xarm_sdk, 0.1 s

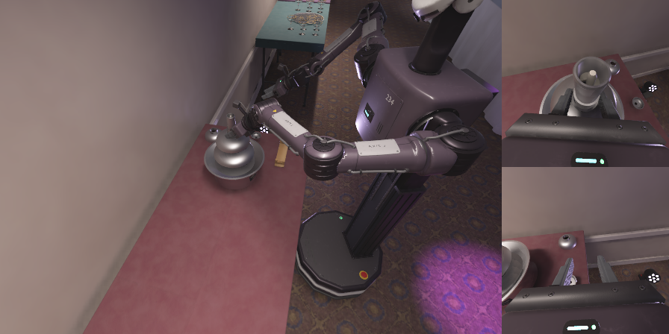R 399 -543 260, 76 -31 -58, -38 -92 0, 46. L 592 -235 284, 53 -47 -70, -66 -75 0, 49. Base. Camera 591 591 984, -6 -66 -75, -99 11 -2
right.set_servo_cartesian([399.4, -542.7, 260.1, 179.9, -54.8, -22.2])
right.set_gripper_position(352)
left.set_servo_cartesian([592.0, -234.9, 284.1, 179.9, -45.4, -41.1])
left.set_gripper_position(380)
base.move(0.0, 0.0, 0.0)

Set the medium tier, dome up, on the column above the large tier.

right.set_servo_cartesian([399.2, -542.6, 260.1, 179.9, -54.8, -22.2])
left.set_servo_cartesian([592.3, -234.7, 273.2, 179.9, -45.4, -41.2])
left.set_gripper_position(304)
base.move(0.0, 0.2, 0.0)
